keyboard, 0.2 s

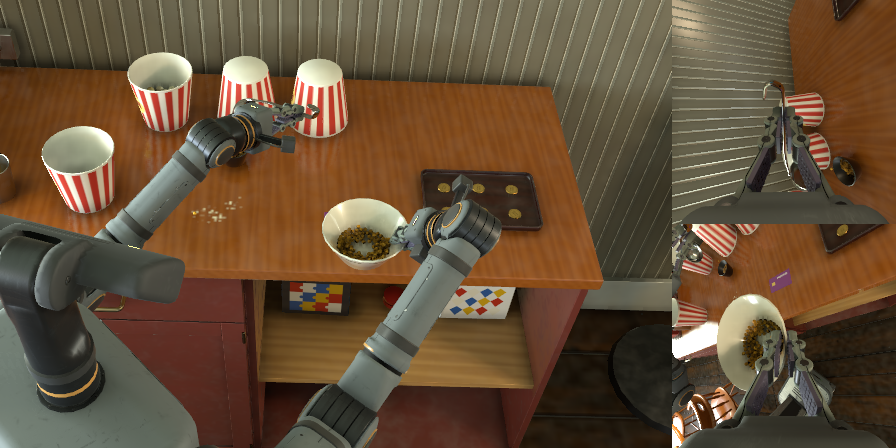R 156 1011 886, -30 77 57, 84 50 -23, 6. L -34 1003 1185, 58 32 75, -6 93 -36, 2. Camera 2125, 3 74 67, 100 -4 0

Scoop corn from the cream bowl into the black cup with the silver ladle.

R> d1 f11 w9 q2 x6 L> d9 r40 s22 k7 e2 l8 x2
